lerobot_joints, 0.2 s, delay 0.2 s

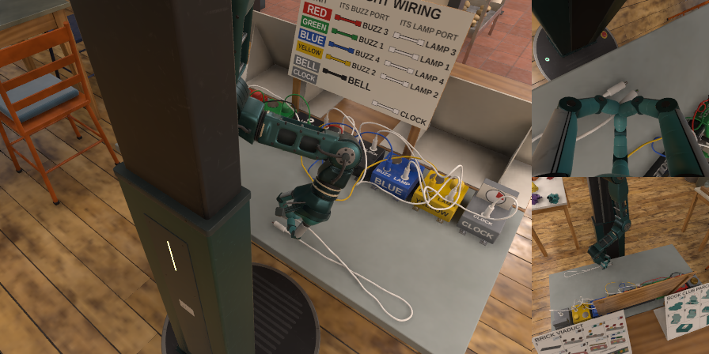R joints 66 -15 94 -26 -96 -108, 104 -93 39, 2 51 -86, 82 49 30, 1, tips 0 -10 137, 5 3 134, -9 5 137. Torso joints 808. Base. Camera -417 -411 781, 57 43 -70, 60 -80 1
{"j1.pos": 66.0, "j2.pos": -15.4, "j3.pos": 94.3, "j4.pos": -26.1, "j5.pos": -96.3, "j6.pos": -108.2, "grip.pos": 1, "thumb_x.pos": 0.0, "thumb_y.pos": -9.6, "thumb_z.pos": 137.3, "index_x.pos": 4.8, "index_y.pos": 2.8, "index_z.pos": 134.3, "middle_x.pos": -9.5, "middle_y.pos": 5.5, "middle_z.pos": 136.8, "t1.pos": 808.4, "forward.pos": 0.0, "left.pos": 0.0, "turn_left.pos": 0.0}

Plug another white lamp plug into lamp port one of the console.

{"j1.pos": 42.5, "j2.pos": -16.0, "j3.pos": 104.6, "j4.pos": -20.4, "j5.pos": -99.5, "j6.pos": -98.9, "grip.pos": 0, "thumb_x.pos": 0.0, "thumb_y.pos": 4.9, "thumb_z.pos": 126.3, "index_x.pos": -8.7, "index_y.pos": -5.2, "index_z.pos": 121.8, "middle_x.pos": 8.0, "middle_y.pos": -4.5, "middle_z.pos": 121.4, "t1.pos": 808.4, "forward.pos": 0.1, "left.pos": 0.0, "turn_left.pos": 0.0}
